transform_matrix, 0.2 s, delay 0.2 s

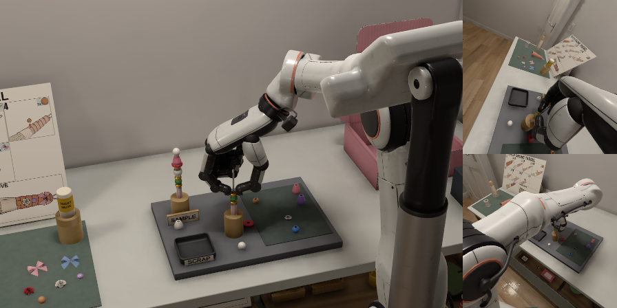R 577 -30 117, -8 6 -100, 67 74 -1, 0, tips 24 52 155, 26 80 157, 9 62 100, -14 58 89, -31 56 80. Camera -509 717 1016, 70 -48 -52, -58 -82 -3
matrix: -0.736 0.673 -0.077 0.577 0.670 0.740 0.059 -0.030 0.096 -0.008 -0.995 0.117; gripper: 0.000; thumb: 0.024 0.052 0.155; index: 0.026 0.080 0.157; middle: 0.009 0.062 0.100; ring: -0.014 0.058 0.089; little: -0.031 0.056 0.080

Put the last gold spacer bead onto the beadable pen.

matrix: -0.736 0.673 -0.074 0.577 0.671 0.739 0.058 -0.030 0.094 -0.007 -0.996 0.115; thumb: 0.025 0.051 0.156; index: 0.025 0.081 0.159; ring: -0.014 0.058 0.088; little: -0.030 0.056 0.080
